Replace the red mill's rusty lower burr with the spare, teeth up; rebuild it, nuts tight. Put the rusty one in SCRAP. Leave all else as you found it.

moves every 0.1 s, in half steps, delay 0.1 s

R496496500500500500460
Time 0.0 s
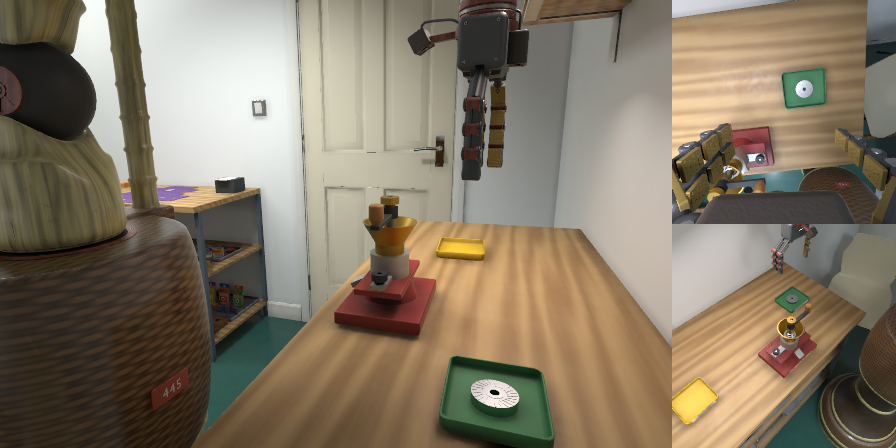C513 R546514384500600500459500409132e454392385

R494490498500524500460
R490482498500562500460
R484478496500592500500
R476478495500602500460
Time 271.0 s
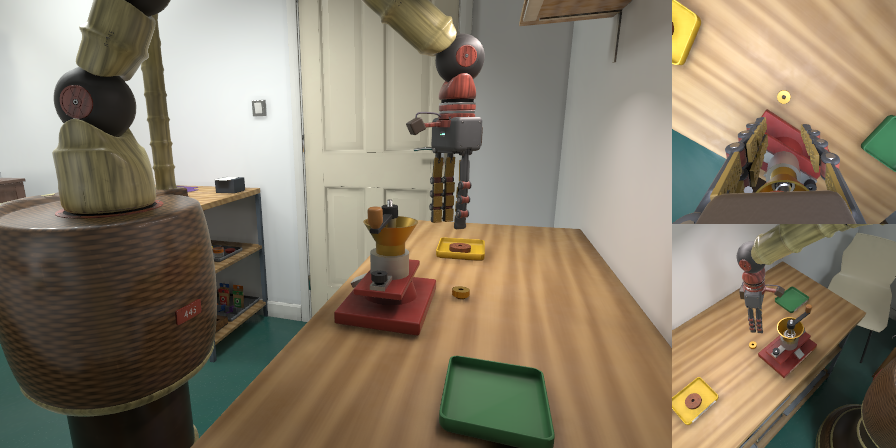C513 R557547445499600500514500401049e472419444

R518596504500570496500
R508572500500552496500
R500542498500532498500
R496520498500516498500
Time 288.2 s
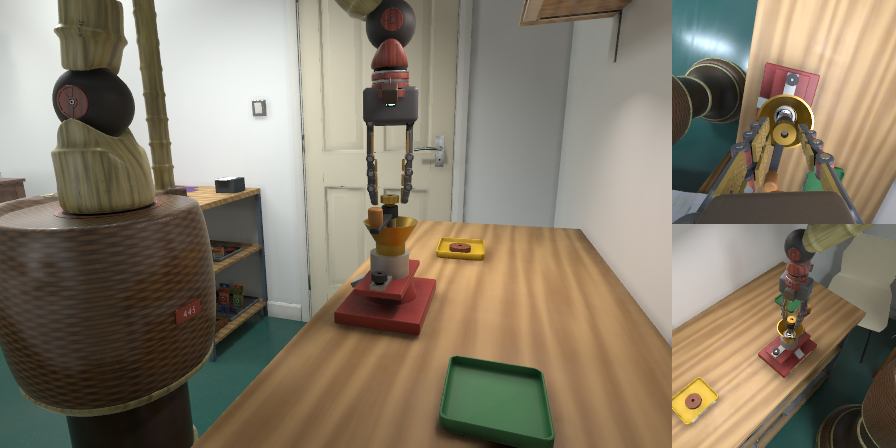C513 R523528437500600500600500495039e440394441

hold
hold
R496496500
hold
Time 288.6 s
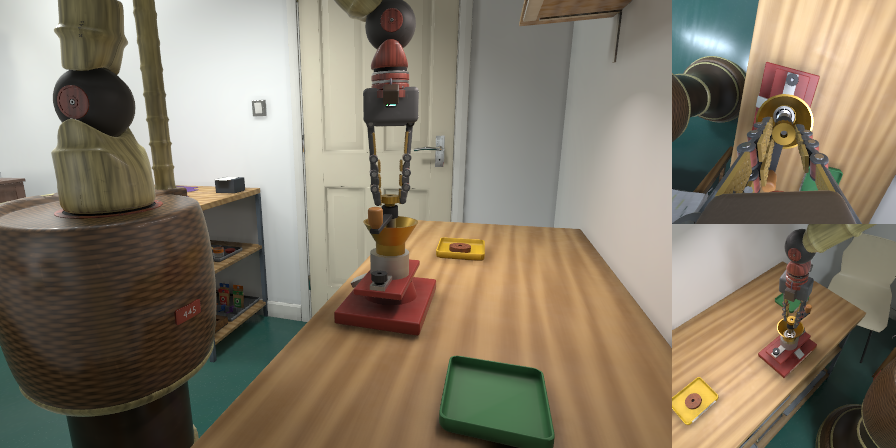C513 R524528436501600500600499495031e440394441

hold
hold
R496496500500548500500
R496496500500598500500
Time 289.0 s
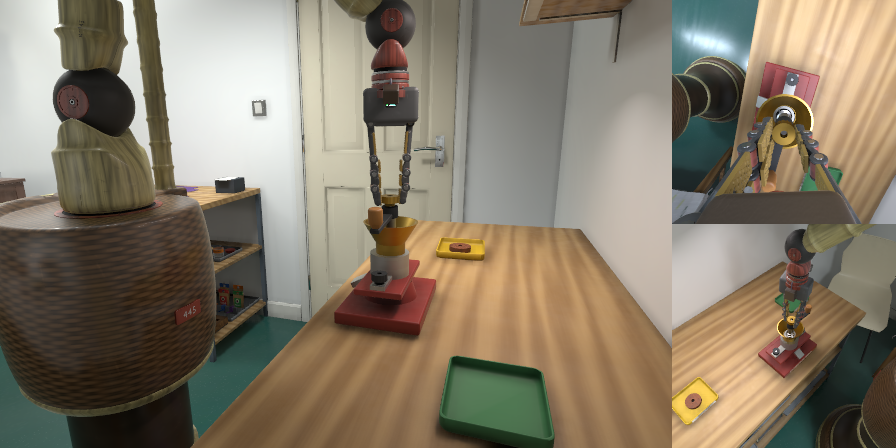C513 R524528436501600500600499493030e440394441

R496496500500626500500
R496496500500630500500
R496496500500630500500
R496496500500628500500
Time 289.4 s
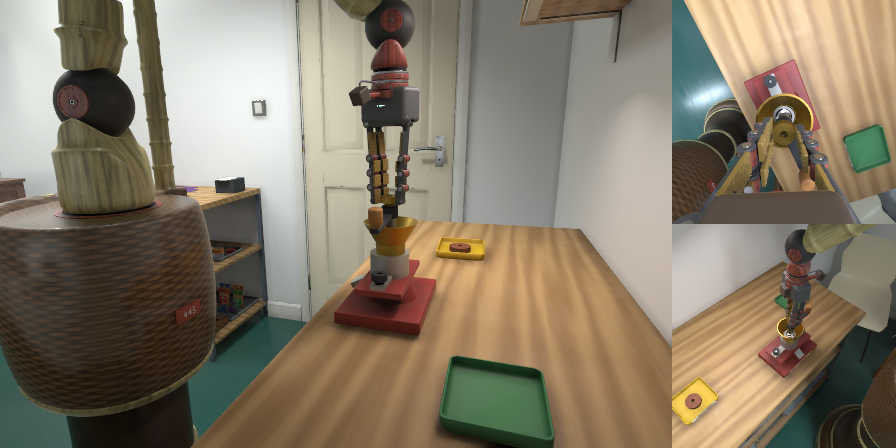C513 R523529437501600500559499419030e440394441

R496496500500628500500
R496496500500628500500
R496496500500628500500
R496496498502628500500
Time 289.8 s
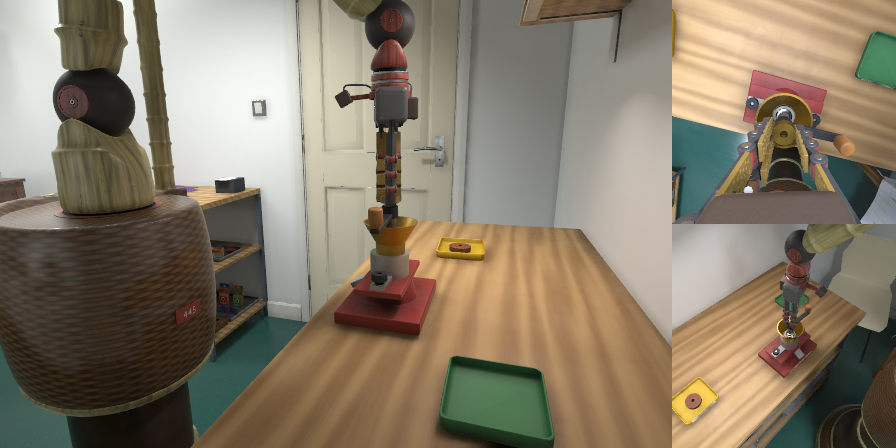C513 R523529437501600500464500407030e440394441

R496496498502630500500
R496496498500630500500
R496496498500628500500
R496496498500628500500
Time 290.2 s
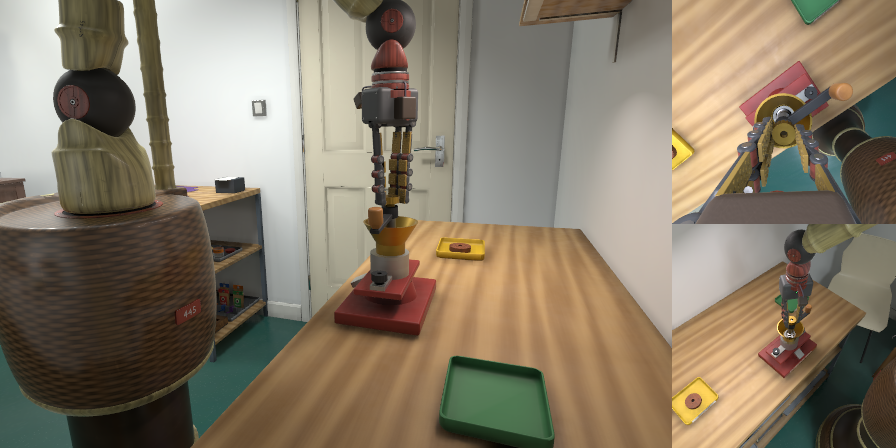C513 R524529437500600500408500460030e440394441

R496496498500628500500
R496496498500628500500
R496496498500628500500
R496496498500630500500
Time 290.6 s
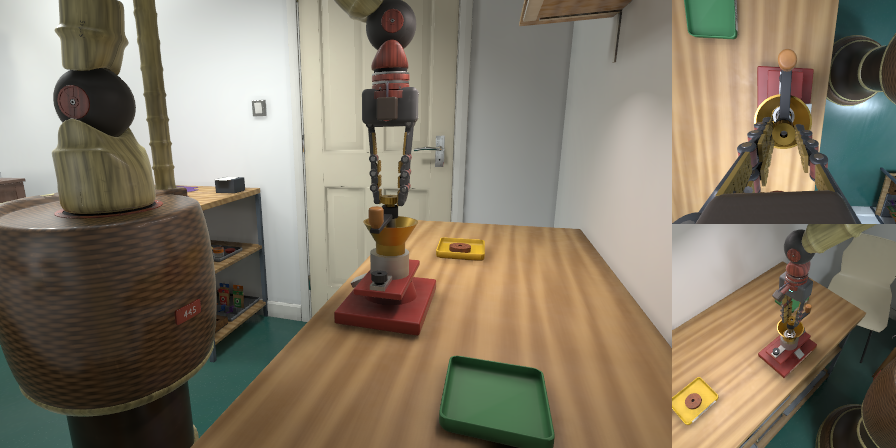C513 R524529437500600500411500546030e440394441

R496496498500630500500
R496496498500620500510
R494496498500578500500
R494496498500532500500
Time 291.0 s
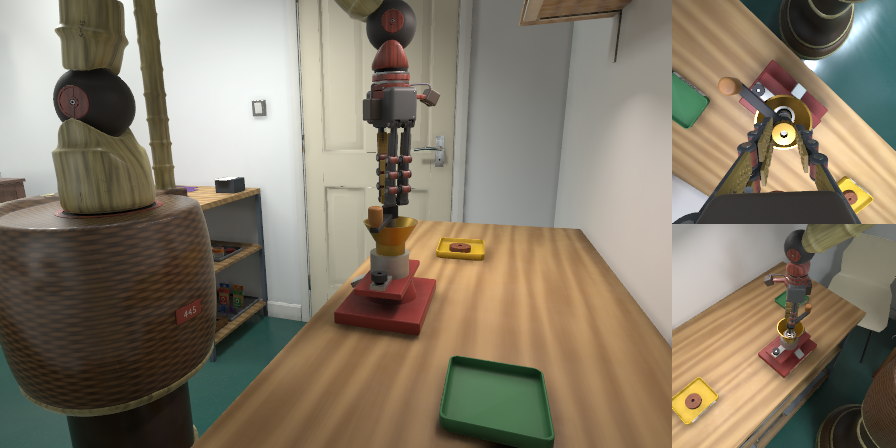C513 R524529437500600500476500597030e440394441

hold
hold
hold
R500496500500492500500
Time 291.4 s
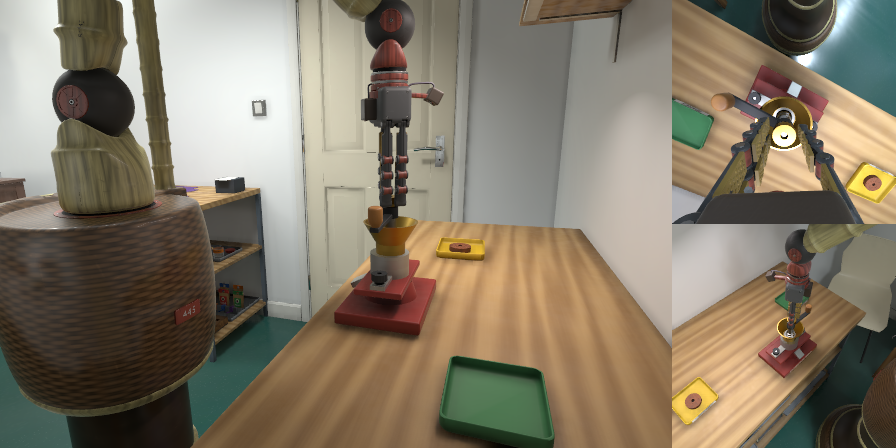C513 R523529436500600500482500598040e440394441

R498496500500452498500
R498496500500404498500
R496496498500378500500
R496496498500372500500
